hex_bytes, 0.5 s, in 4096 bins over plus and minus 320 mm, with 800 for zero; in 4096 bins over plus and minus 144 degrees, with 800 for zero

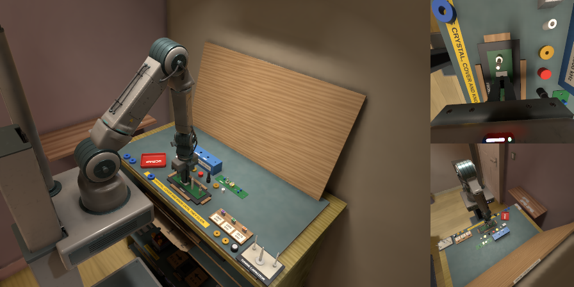R -77 839 956, 0 100 0, 72 0 69, 7. Base. Camera 1700, 4 56 83, 100 -7 0

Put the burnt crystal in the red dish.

8058017CF800800800FF4800800800
